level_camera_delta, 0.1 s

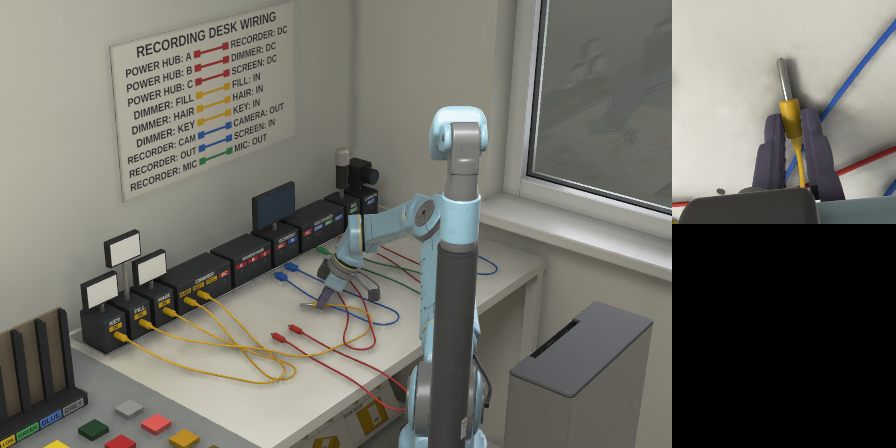R -25 1137 2079, -46 89 2, 6 1 100, 12. Base. Camera 1155, 0 41 91, 100 -1 0

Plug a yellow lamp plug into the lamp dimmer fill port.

R500493500500500500488
